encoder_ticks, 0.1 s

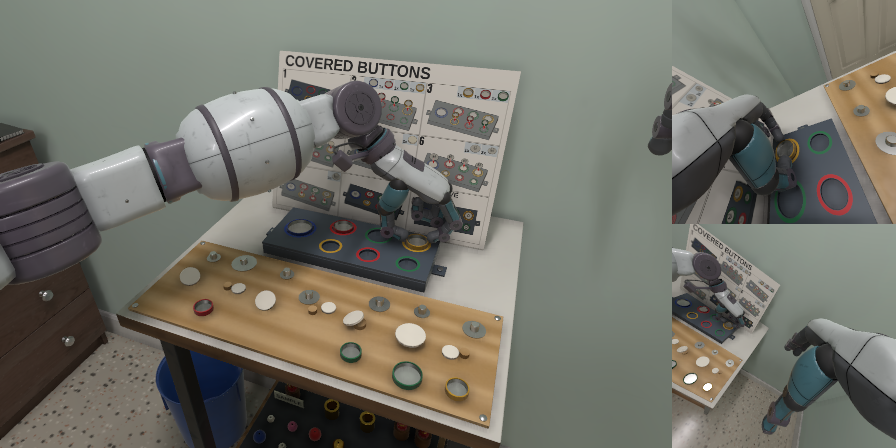R joints 32 119 22 112 -77 62 -146, 663 -413 325, 0 0 -100, 100 0 0, 119, tips 21 -14 152, 30 130 154, 6 130 155. L joints 119 5 -74 47 99 -65 -42, 935 -175 24, 0 -5 -100, -20 98 -5, 17, tips 25 -32 134, 26 -82 136, 9 -56 79. Torso joints 276. Camera 283 -259 486, 78 28 -55, 33 -94 -1
2415,3399,2301,3317,1177,2756,385,119,21,-14,152,30,130,154,6,130,155,3397,2100,1210,2588,3176,1306,1575,17,25,-32,134,26,-82,136,9,-56,79,276

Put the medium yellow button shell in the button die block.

2415,3399,2301,3317,1177,2756,384,119,21,-14,152,30,130,154,6,130,155,3395,2099,1210,2586,3175,1307,1573,2,25,-35,132,27,-77,134,9,-56,79,276
